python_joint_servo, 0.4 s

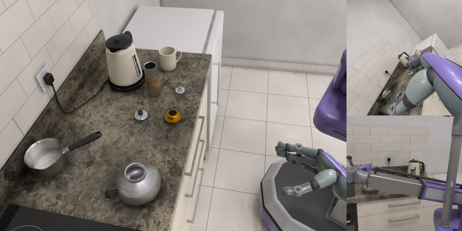R joints -103 103 267 91 112 -15, 115 714 375, 87 49 -12, 49 -87 -1, 93, tips 15 -10 122, 21 103 119, 4 105 123, -13 105 119, -28 102 98. Torso joints 620. Base. Camera 59 1138 946, 44 -53 -72, -81 -58 -7
arm.servo_j([-1.797, 1.797, 0.267, 1.597, 1.947, -0.261])
arm.gripper.move(0.093)
arm.move_thumb(0.015, -0.010, 0.122)
arm.move_index(0.021, 0.103, 0.119)
arm.move_middle(0.004, 0.105, 0.123)
arm.move_ring(-0.013, 0.105, 0.119)
arm.move_little(-0.028, 0.102, 0.098)
torso.move(0.620)
base.move(0.000, 0.000, 0.000)

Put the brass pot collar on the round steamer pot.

arm.gripper.move(0.076)
arm.move_index(0.016, 0.103, 0.119)
arm.move_middle(0.005, 0.053, 0.108)
arm.move_ring(-0.013, 0.059, 0.115)
arm.move_little(-0.026, 0.072, 0.105)
